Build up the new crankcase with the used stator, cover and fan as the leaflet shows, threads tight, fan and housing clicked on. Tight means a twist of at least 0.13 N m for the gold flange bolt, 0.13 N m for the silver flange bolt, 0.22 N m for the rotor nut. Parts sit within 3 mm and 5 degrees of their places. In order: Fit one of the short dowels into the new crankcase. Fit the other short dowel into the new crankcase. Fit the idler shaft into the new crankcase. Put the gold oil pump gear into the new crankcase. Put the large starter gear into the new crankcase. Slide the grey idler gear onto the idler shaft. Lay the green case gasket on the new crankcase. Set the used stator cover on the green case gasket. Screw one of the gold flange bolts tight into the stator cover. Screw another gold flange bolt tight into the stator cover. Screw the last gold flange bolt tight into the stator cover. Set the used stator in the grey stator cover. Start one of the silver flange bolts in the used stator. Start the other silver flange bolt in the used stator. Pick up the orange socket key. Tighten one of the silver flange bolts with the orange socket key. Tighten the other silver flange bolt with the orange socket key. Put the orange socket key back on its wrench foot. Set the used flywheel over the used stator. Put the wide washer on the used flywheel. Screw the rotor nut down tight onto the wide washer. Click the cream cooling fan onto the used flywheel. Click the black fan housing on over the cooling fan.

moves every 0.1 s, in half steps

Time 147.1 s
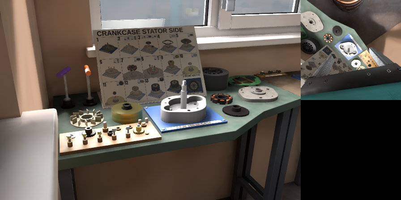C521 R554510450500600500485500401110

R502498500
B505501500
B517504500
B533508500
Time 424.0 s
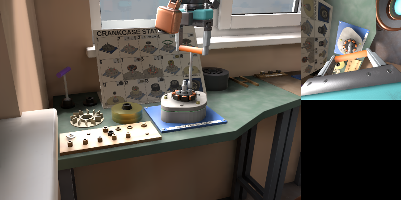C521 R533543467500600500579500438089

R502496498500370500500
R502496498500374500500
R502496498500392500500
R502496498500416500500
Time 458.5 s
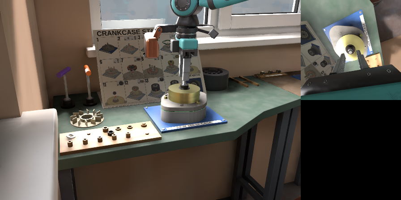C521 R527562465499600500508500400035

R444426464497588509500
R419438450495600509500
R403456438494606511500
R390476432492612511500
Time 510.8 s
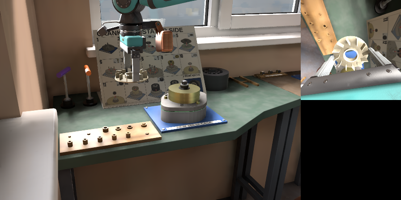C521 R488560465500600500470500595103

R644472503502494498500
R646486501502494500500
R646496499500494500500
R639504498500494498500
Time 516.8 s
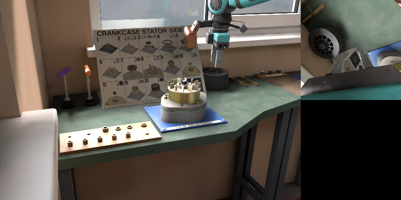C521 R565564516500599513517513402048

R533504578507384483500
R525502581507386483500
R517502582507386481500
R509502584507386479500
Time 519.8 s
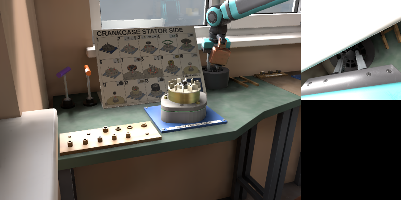C521 R569576546500598520600499504028

R523422440
R536410407
R541408388
R539412378
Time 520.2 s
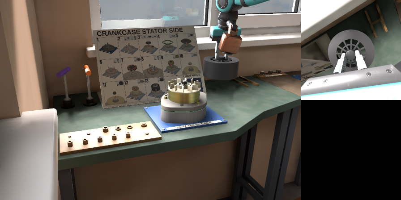C521 R575560530500598521600500504028

R529420374
R506428373
R482438373
R450450376
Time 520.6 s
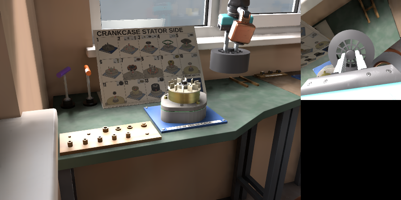C521 R575548507500598521600499503028

R424462380
R399472388
R386480395
R379486400
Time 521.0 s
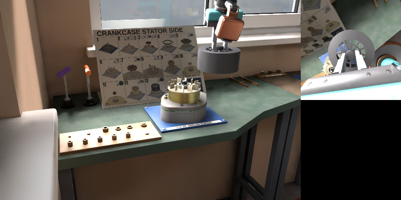C521 R558544488500598521600499503028

R375488402
R375490402498498502500
R380496406
R400508421
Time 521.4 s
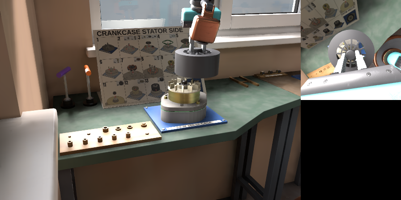C521 R536543471500598521600499504028

R423516439
R456514465
hold
hold
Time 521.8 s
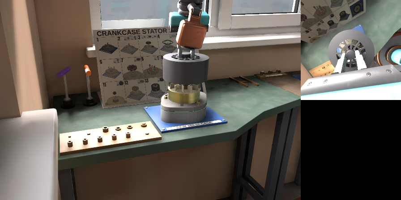C521 R528545465499598521600500504028

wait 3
R500498500
R500500500
hold
hold
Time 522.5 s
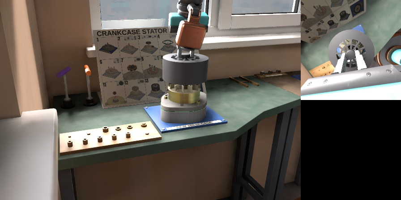C521 R528545465499598520600500504028

hold
R502516500
R502538500
R502558500
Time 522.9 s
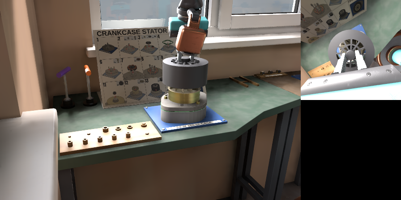C521 R528550466499598520600500504028

R502564498
R502564498
R502558498
R502548500
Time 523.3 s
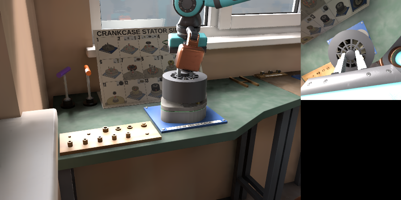C521 R528562465499598520600500504028

R502538500
R502532500
R500536500
R500538500
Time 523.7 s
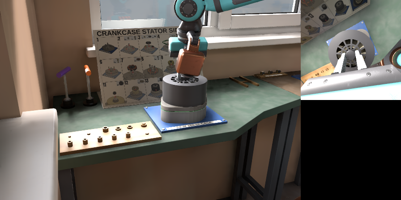C521 R528563465499598522600501504028

R500536500
R502520500
R502506500
R502502500
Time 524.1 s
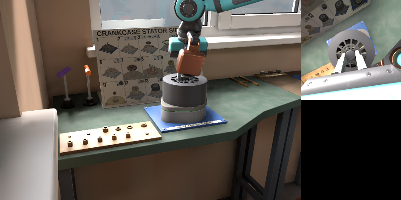C521 R528563465499598521600500504028

hold
hold
R502498500
R502496500
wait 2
R500496500500500498516
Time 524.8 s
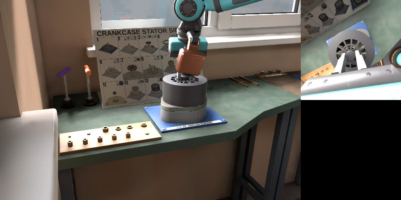C521 R528563465499598520600500504029

hold
hold
hold
R504490497
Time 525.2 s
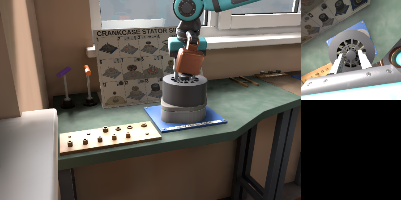C521 R528563466500598520600500504044

R504476497
R504462497
R503452495
R506438487
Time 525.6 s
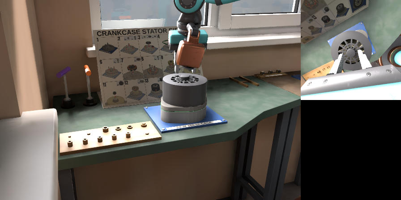C521 R528557465500598520600499504044

R510420472
R512414464
R512422464
R510444472
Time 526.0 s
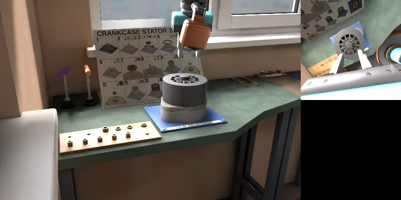C521 R530543459500598520600500505044

hold
hold
hold
hold
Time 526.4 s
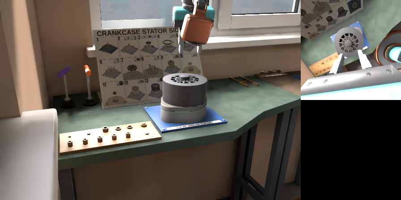C521 R530541458500598520600499504044

hold
hold
hold
hold
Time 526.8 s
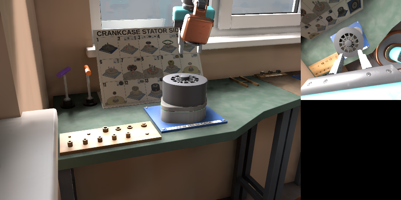C521 R531541458500598520600499504044

hold
hold
hold
hold
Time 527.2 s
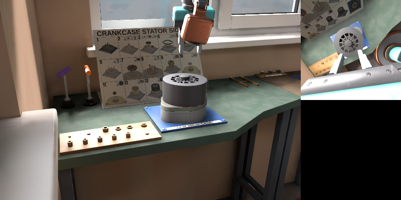C521 R531541458500598520600499504044

done
